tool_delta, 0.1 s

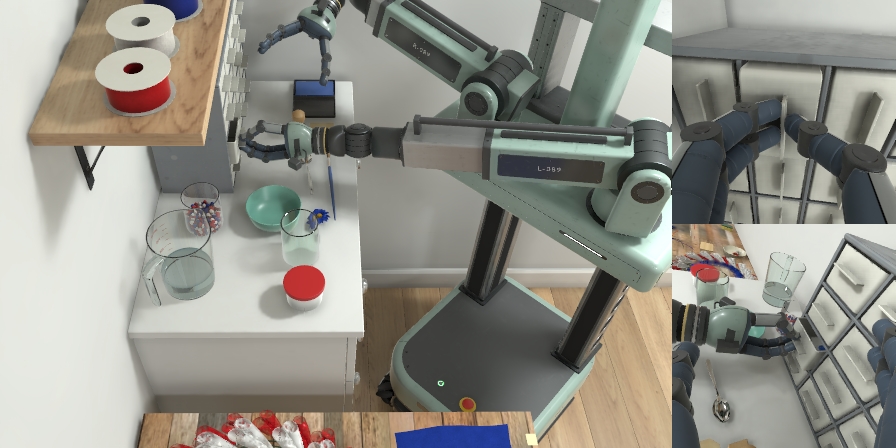R -79 842 1237, -42 32 -85, -88 -37 30, 126, tips 0 -75 146, 12 74 147, -12 74 147. L -180 964 1120, -99 10 11, -10 -99 1, 0, tips 0 8 146, 12 -9 147, -12 -9 147. Camera 1083, 1 74 67, 100 -1 0

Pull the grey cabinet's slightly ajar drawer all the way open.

L498499487500500500501t500491494i500510495m500510495
